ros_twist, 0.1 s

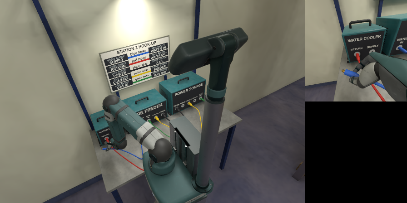R 335 -449 962, 69 -14 -71, -34 -93 -14, 3, tips 15 35 124, 16 62 125, 6 45 63. Base. Camera 220 466 1977, -25 -76 -59, -92 38 -10

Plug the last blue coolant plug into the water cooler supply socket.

twist: {linear: {x: -0.076, y: -0.040, z: 0.019}, angular: {x: 0.27, y: -0.28, z: -0.53}}
gripper: {position: 0.000}
thumb: {thumb_x: 0.000, thumb_y: 0.000, thumb_z: 0.000}
index: {index_x: 0.000, index_y: 0.000, index_z: 0.000}
middle: {middle_x: 0.000, middle_y: 0.000, middle_z: 0.000}
cmd_vel: {linear: {x: 0.000, y: 0.000}, angular: {z: 0.00}}
